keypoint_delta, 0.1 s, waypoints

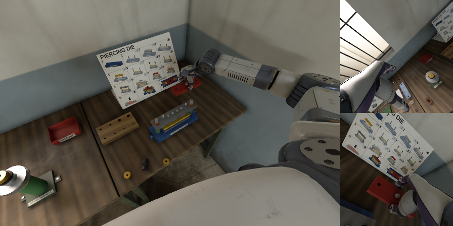R 84 525 570, 0 100 0, -52 0 85, 45, tips 15 17 125, 24 77 125, 7 77 126, -10 42 56, -22 42 51. L -595 134 -3, 0 100 0, 41 0 -91, 96, tips 15 12 123, 21 -106 124, 4 -106 125, -13 -107 122, -28 -104 102. Base. Head -24 53. Camera 1514, 0 80 60, 100 0 0

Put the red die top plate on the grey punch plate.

R489478462491500511508500487t504541486i498477495m498479493r501499501l500500500 L500500498 B500500500
